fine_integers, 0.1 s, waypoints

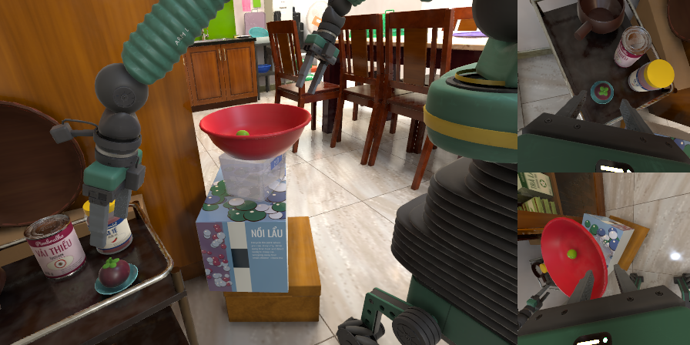R 624 73 730, 1 50 -87, -1 -87 -50, 45. L 421 717 603, 21 29 -93, 82 -57 0, 74. Base. Camera -120 704 920, 77 -45 -45, -53 -84 -7
62404,7296,72987,-26230,195,-58,4522,42067,71689,60335,-26054,-13570,-4802,7425,0,0,0

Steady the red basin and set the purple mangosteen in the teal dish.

done
